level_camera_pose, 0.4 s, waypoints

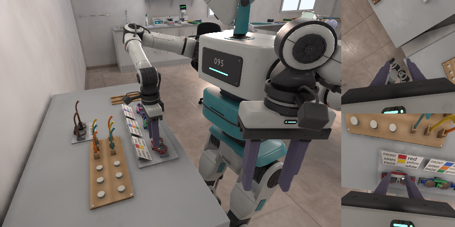R -80 479 663, 1 100 0, -34 0 94, 50. L 174 314 283, 0 100 -1, -100 0 5, 60. Base. Camera 534, -2 48 88, 100 3 0
R480620416501600500466500594050 L543578321500600499400500505060 B500500500

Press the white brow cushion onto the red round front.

R479620416500600500470500595039 L543578321500600500400500506060
